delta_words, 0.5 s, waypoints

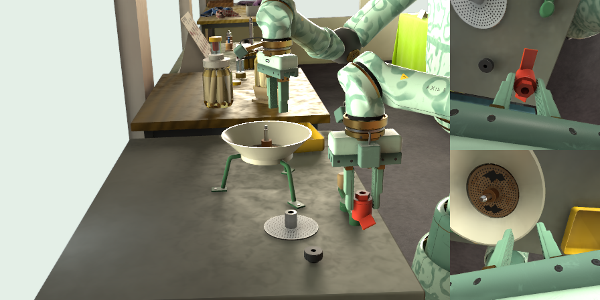R 108 317 1228, 0 100 0, -40 0 92, 38. L 215 395 849, 0 100 0, 100 0 -1, 32. Base. Camera 494, -2 32 95, 100 5 0

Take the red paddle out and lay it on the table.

R left 29 up 5 near 73 ccw 6 L left 1 down 68 tipaway 0 close 32 B500500500
